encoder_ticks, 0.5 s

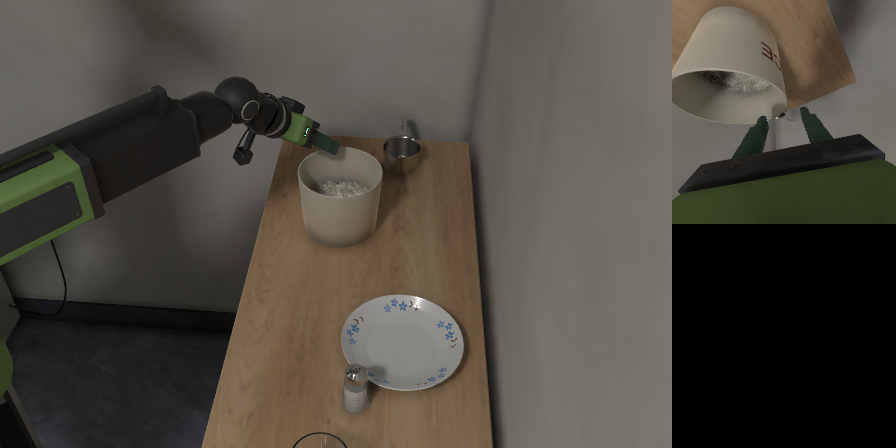R joints -94 149 5 -44 -13, -32 850 953, -12 72 -69, -97 -24 -8, 56. Torso joints 630. Camera 838 173 1719, -58 48 -66, 64 77 0
973,149,2104,1551,1897,56,630

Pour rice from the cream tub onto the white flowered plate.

972,151,2103,1543,1899,56,572
